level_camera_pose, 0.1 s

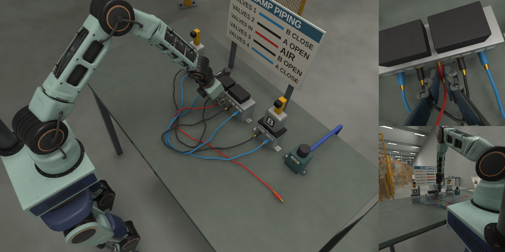R 130 942 819, 34 90 26, 60 0 -80, 12. Base. Camera 1008, 0 81 59, 100 0 0
R533735455534590526560500420012 B500500500

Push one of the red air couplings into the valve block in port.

R535735457537589528560500420000
